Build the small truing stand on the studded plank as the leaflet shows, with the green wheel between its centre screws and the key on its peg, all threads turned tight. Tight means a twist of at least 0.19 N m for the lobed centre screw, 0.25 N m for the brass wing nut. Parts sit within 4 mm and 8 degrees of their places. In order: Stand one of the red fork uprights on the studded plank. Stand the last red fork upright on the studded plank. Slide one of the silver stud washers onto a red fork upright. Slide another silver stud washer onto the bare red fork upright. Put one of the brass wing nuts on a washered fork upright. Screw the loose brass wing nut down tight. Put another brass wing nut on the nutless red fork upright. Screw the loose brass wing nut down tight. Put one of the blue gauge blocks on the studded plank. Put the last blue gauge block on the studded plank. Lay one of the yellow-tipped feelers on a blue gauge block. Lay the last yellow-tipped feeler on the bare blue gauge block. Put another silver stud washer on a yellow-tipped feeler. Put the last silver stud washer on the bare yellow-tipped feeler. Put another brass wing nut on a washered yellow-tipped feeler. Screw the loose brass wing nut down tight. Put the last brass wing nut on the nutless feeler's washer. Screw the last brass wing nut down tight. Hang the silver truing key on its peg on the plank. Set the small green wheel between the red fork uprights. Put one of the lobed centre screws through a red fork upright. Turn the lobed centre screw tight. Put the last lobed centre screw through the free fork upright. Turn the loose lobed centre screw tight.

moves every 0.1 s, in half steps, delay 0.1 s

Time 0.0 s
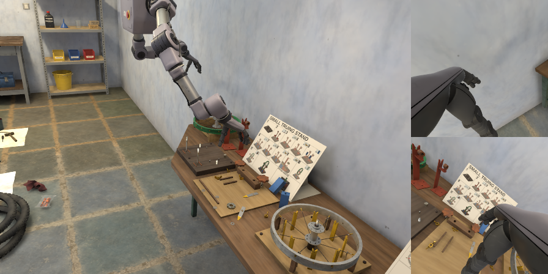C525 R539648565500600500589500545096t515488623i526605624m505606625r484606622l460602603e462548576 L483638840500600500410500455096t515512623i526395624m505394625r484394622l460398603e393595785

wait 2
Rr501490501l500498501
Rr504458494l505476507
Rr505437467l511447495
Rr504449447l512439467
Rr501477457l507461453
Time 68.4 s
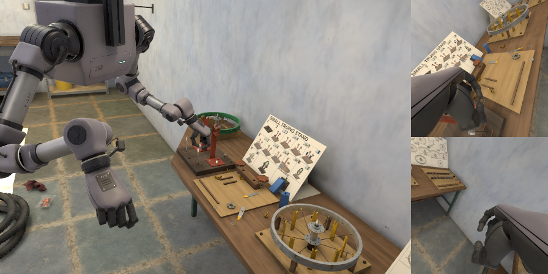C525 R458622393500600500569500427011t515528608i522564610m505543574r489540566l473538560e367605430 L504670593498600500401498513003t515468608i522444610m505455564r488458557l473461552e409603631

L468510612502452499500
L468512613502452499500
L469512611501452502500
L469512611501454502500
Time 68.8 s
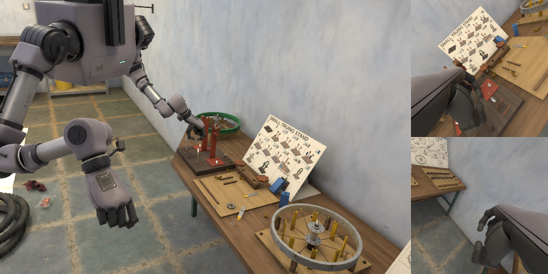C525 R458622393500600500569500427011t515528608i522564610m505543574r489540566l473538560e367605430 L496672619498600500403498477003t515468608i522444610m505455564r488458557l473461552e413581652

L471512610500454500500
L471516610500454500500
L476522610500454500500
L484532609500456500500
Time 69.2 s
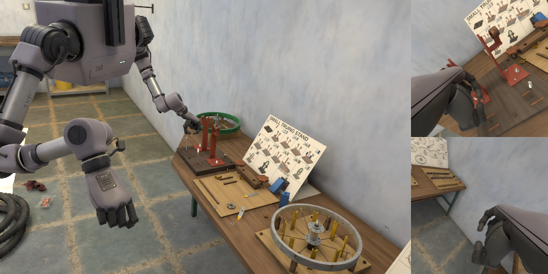C525 R458622393500600500569500427011t515528608i522564610m505543574r489540566l473538560e367605430 L491675641498600499415498447003t515468608i522444610m505455564r488458557l473461552e420569660

L499548599500470500500
L517564585
L535578563
L551580540
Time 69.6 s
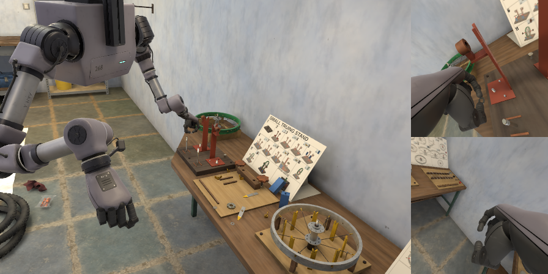C525 R458622393500600500569500427011t515528608i522564610m505543574r489540566l473538560e367605430 L491683659498600498425497433003t515468608i522444610m505455564r488458557l473461552e420574658

L563564508
L563538484
L541522483
L516516491
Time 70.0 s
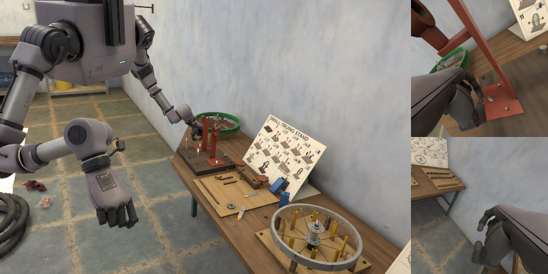C525 R458622393500600500569500427011t515528608i522564610m505543574r489540566l473538560e367605430 L502696663498600498425497433003t515468608i522444610m505455564r488458557l473461552e424593646

L500510500
hold
hold
hold
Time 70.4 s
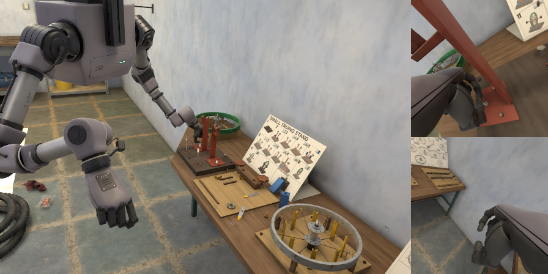C525 R458622393500600500569500427011t515528608i522564610m505543574r489540566l473538560e367605430 L504698662498600498425498434003t515468608i522444610m505455564r488458557l473461552e425596644

L497504499
L497508499
L500508500
L500506500
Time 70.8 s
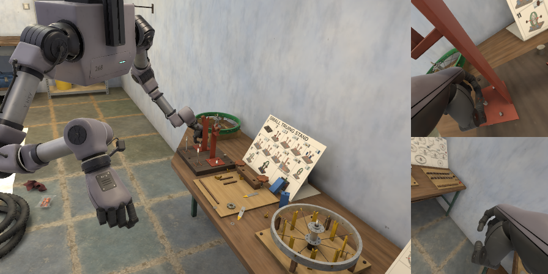C525 R458622393500600500569500427011t515528608i522564610m505543574r489540566l473538560e367605430 L504699662498600498425498433003t515468608i522444610m505455564r488458557l473461552e425596643

L501504502
L500506500
L500506500t502495498l500499500
L500506500
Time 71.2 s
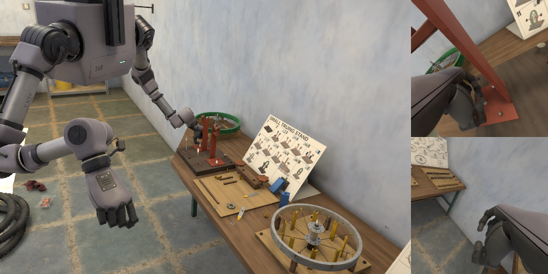C525 R458622393500600500569500427011t515528608i522564610m505543574r489540566l473538560e367605430 L504701662498600498425498434003t515468608i522444610m505455564r488458557l473461552e425598642

hold
hold
Lt502496499i500504498m500500501
L500500500t501497499i500503498m500501502r500500501l500501501
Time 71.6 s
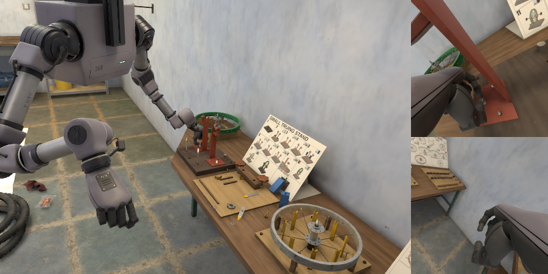C525 R458622393500600500569500427011t515528608i522564610m505543574r489540566l473538560e367605430 L504701662498600498425498434003t516468608i522444610m505455564r488458557l472460552e425598642

Lm500501503r500501502l500501502
L500506500
L499512498i500503499m500500501r500500501
L499512498t500499500i500501500m500500499r500499499l500500499
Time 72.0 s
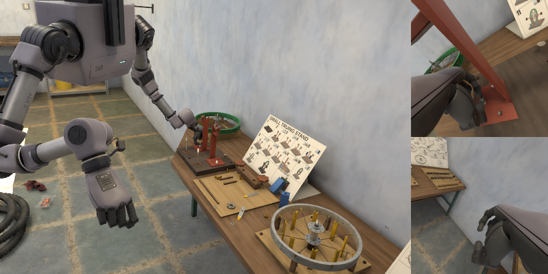C525 R458622393500600500569500427011t515528608i522564610m505543574r489540566l473538560e367605430 L504702662498600498425498434003t516468609i522444610m505456567r488459559l473461554e426599641

Lt500501500i500499500
hold
Lt500502500i500499500
Lt500503500i500496500m500500501r500501501l500500501
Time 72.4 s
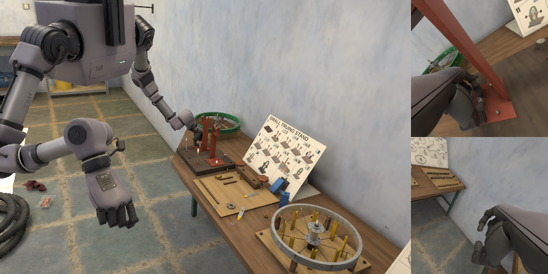C525 R458622393500600500569500427011t515528608i522564610m505543574r489540566l473538560e367605430 L504703662498600498425498434004t516468609i522443610m505456566r488458558l473461553e426600640

Lt500505500i501493500m500500505r500502504l500501504
Lt500503500i501493500m500500506r500501505l500501505
Lt500501500m500500506r500501505l500501505
Lr500500504
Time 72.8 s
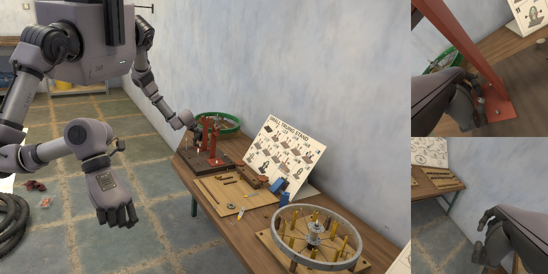C525 R458622393500600500569500427011t515528608i522564610m505543574r489540566l473538560e367605430 L504703662498600498425498434011t516472609i522436610m505457571r489459562l473462557e426600640

L500498500m500500502
L501490502l500500501
L501480502m500500501r500500501
L500472500
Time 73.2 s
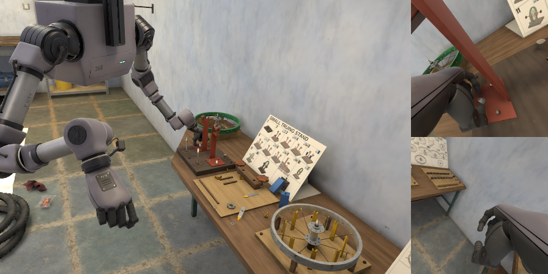C525 R458622393500600500569500427011t515528608i522564610m505543574r489540566l473538560e367605430 L504702662498600498425498434011t516472609i523435610m505457574r489460565l473462559e426599641

L499470498
L500480500
hold
hold
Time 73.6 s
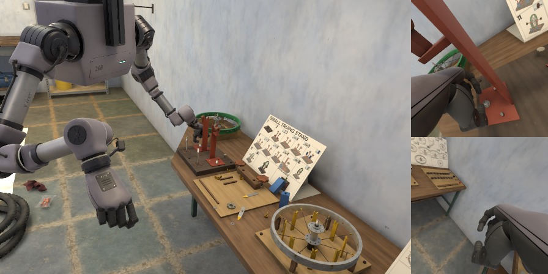C525 R458622393500600500569500427011t515528608i522564610m505543574r489540566l473538560e367605430 L504697662498600499425498434011t516472609i523435610m505457574r489460566l473462559e425594645

hold
L500500500
hold
L486494504500496500500t500499500i500501500
L463482510500486500500t500496499i500504499m500500499r500500499
L446458503500476500500t500499500i500502500m500500501r500501500
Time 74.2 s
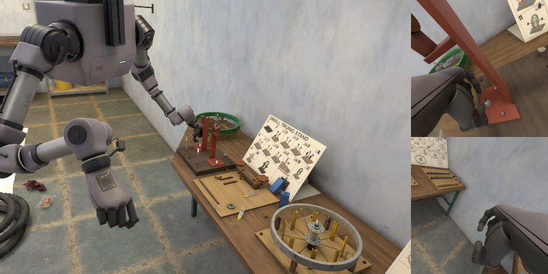C525 R458622393500600500569500427011t515528608i522564610m505543574r489540566l473538560e367605430 L501695663498600498428498431010t516471608i522436610m505457574r489460566l473462559e423592647

L443430480500468500500t500498499i500502499m500500501
L454414453500464500500t500494498i499505498m500500498r500500498l500500498
L466416434501464502500t500501500i500501500m500500499r500499500l500501500
L477426416501464502500t500498499i500503499m500500499r500499500l500500499
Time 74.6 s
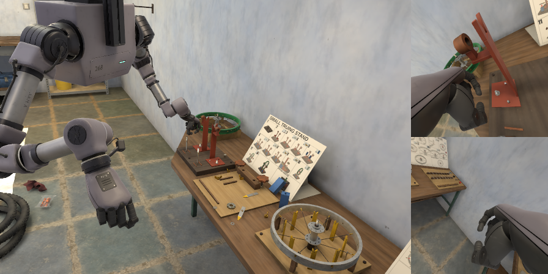C525 R458622393500600500569500427011t515528608i522564610m505543574r489540566l473538560e367605430 L491680655499600499447498415003t516467607i522441608m505456573r489460565l473462558e420577656

L488444402501464502500t499503501i500497501m500500501l500500501
L499464393500464500500m500500501r500500501
L509482381500462500500
L515496379500462500500
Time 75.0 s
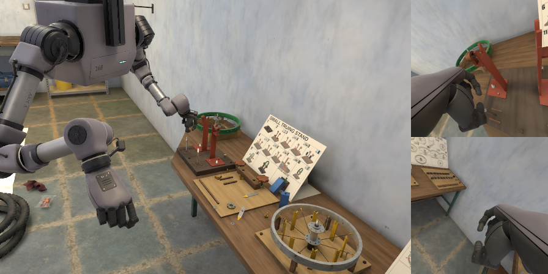C525 R458622393500600500569500427011t515528608i522564610m505543574r489540566l473538560e367605430 L490671635500600499470499405007t515469608i522438609m505457574r489460566l473462559e413592645

L520506376500464500500
L525516383501464502500
L534524383501462502500
L546534393500464500500
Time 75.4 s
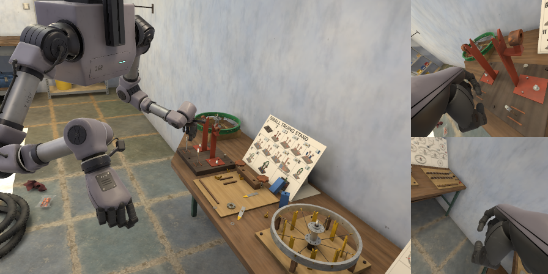C525 R458622393500600500569500427011t515528608i522564610m505543574r489540566l473538560e367605430 L494674611500600500496500400007t515470608i522438609m505457574r489460566l473462559e415617609

L554544403500464500500
L562554419500464500500
L571564430500464500500
L574570442500464500500
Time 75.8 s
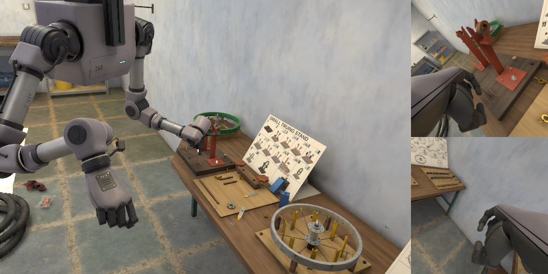C525 R458622393500600500569500427011t515528608i522564610m505543574r489540566l473538560e367605430 L505683595500600500519500402007t515470608i522438609m505457574r489460566l473462559e428623591

L575572452500464500500
L572570460500466500500
L564560466500472500500
L542540476500480500500
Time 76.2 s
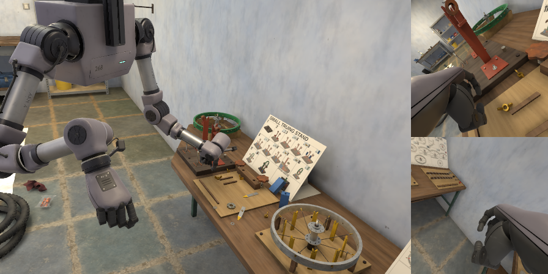C525 R458622393500600500569500427011t515528608i522564610m505543574r489540566l473538560e367605430 L522698584500600500544500410007t515470608i522438609m505457574r489460566l473462559e458620574

L519520489
hold
L496502502
hold
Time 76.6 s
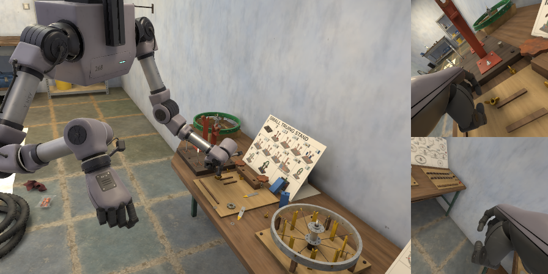C525 R458622393500600500569500427011t515528608i522564610m505543574r489540566l473538560e367605430 L524701583500600500548500412007t515470608i522438609m505457574r489460566l473462559e464618572

L498508501
L495524504500502500500
L496532506500504500500
L497528503
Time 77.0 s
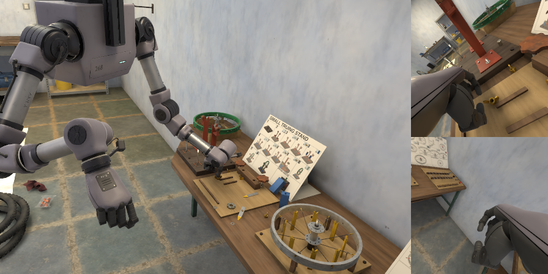C525 R458622393500600500569500427011t515528608i522564610m505543574r489540566l473538560e367605430 L523704583500600500547500412007t515470608i522438609m505457574r489460566l473462559e464618571

L500518500
L500512500
hold
L500502500
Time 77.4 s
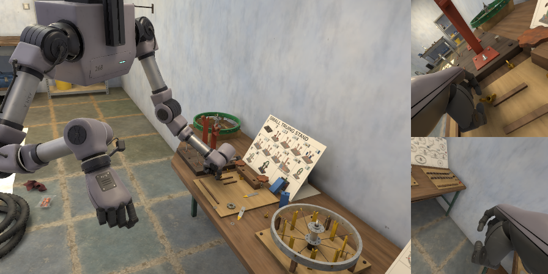C525 R458622393500600500569500427011t515528608i522564610m505543574r489540566l473538560e367605430 L523708584500600500546500411007t515470608i522438609m505457574r489460566l473462559e467617570

hold
Lt501496500i500503500
Lt500494500i499504500
Li499504500
Li500504500
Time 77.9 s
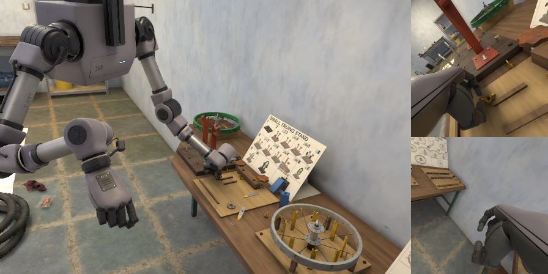C525 R458622393500600500569500427011t515528608i522564610m505543574r489540566l473538560e367605430 L523708584500600500546500411002t515465608i522441609m505457574r489460566l473462559e467617570

Lt500498500i499504500
Li499505500
Lt500497500i499505500
Lt500497500i499505500
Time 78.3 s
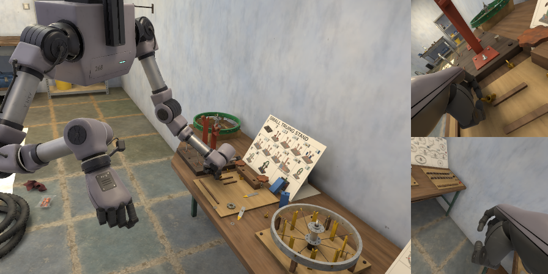C525 R458622393500600500569500427011t515528608i522564610m505543574r489540566l473538560e367605430 L523708584500600500546500411000t515463608i521447609m505457574r489460566l473462559e467617570

Lt500499500i500500501
Lt501498499i500502498r500500499
Lt502495497i500505496m500500497r500500497l500500498
Lt502493496i500508495
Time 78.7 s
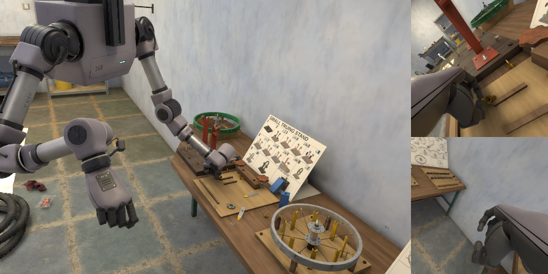C525 R458622393500600500569500427011t515528608i522564610m505543574r489540566l473538560e367605430 L523708584500600500546500411000t515462608i521448609m505457574r489459565l473462559e467617570

L500496500m500500497r500500497l500500497
L500488500t501493497m500500497r500500497
L500476500m500500497l500500498
L500462500m500500497r500500497l500500498
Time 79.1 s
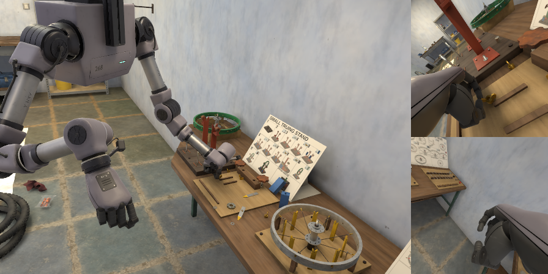C525 R458622393500600500569500427011t515528608i522564610m505543574r489540566l473538560e367605430 L523705584500600500546500411000t515461608i521448609m505456569r489459561l473462556e465618571

L501464502m500500497l500500498
L501480502m500500497r500499497l500499498
hold
Lm500500497r500499498l500499498
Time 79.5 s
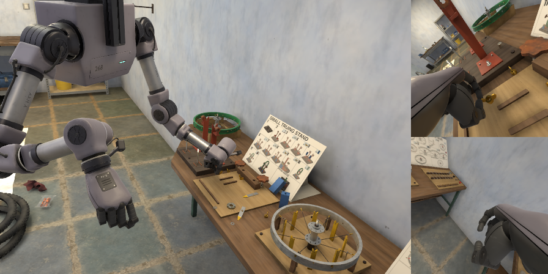C525 R458622393500600500569500427011t515528608i522564610m505543574r489540566l473538560e367605430 L523701584500600500546500411000t515461608i521448609m505456566r488459558l473462554e462619573

hold
Lm500499498r500499498l500499498
L498496501
L489474509502508499500
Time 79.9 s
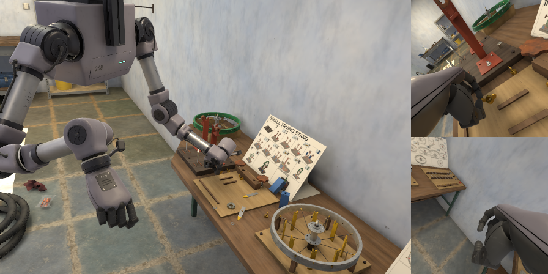C525 R458622393500600500569500427011t515528608i522564610m505543574r489540566l473538560e367605430 L523700584500600500546500411000t515461608i521448609m505456563r488458556l472461551e462619573

L480448523502518499500
L465428544502526499500
L457420564502530499500
L452430582504532498500
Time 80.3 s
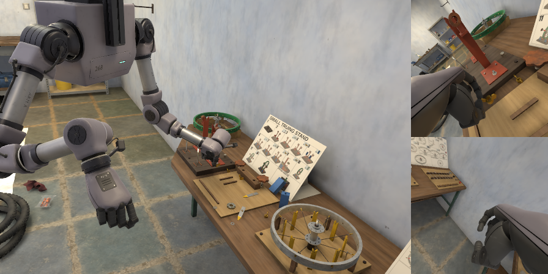C525 R458622393500600500569500427011t515528608i522564610m505543574r489540566l473538560e367605430 L518687591501600501531501405000t515461608i521448609m505456563r488457556l472461551e447623582

L450446593504532500500
L450464602503532501500
L452474608502532499500
L452484608502532499500
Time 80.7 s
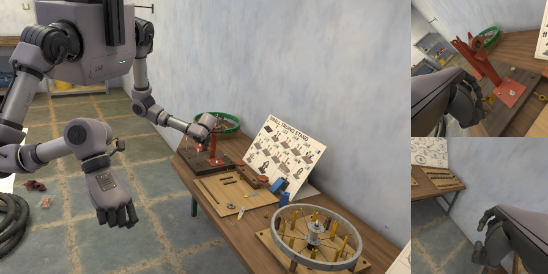C525 R458622393500600500569500427011t515528608i522564610m505543574r489540566l473538560e367605430 L509679609501600502512502401000t515461608i521448609m505456563r488457556l472461551e434622598

L452486608504532498500
L451488610503532497500
L453490609501532497500
L456496610501532497500
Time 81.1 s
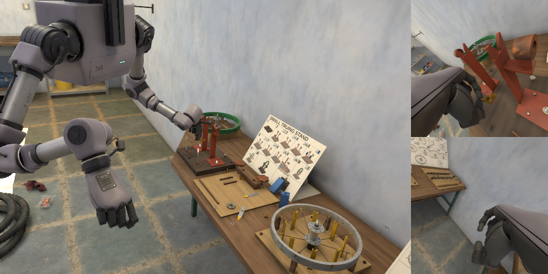C525 R458622393500600500569500427011t515528608i522564610m505543574r489540566l473538560e367605430 L499677631504600503489504401000t515461608i521448609m505456563r488457556l472461551e421610625

L463506607501530497500
L470524608501532497500
L484542604499532498500
L502562591501532497500
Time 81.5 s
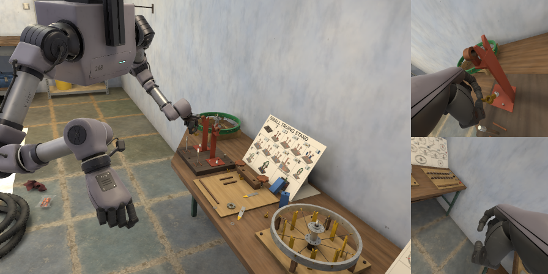C525 R458622393500600500569500427011t515528608i522564610m505543574r489540566l473538560e367605430 L492681656506600503464504407000t515461608i521448609m505455563r488457556l472461551e418585651

L520572572501530497500
L539564537501528497500
L552544507501522497500
L540526491501512497500
